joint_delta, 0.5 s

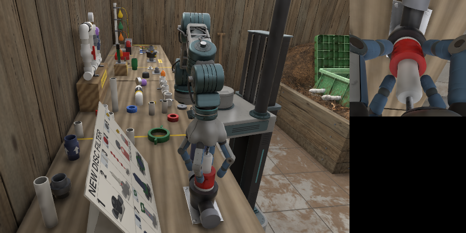R joints 2 -74 35 81 -7 60 -58, 347 452 132, -4 10 -99, -73 68 9, 68, tips 0 -43 157, 43 0 157, 0 44 157, -43 0 157. Torso joints 577. Base. Camera 629 946 558, -31 -85 -43, -94 33 4

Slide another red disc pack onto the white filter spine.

R498509447445471613527509t500496500i505500500m500504500r496500500 B500500500
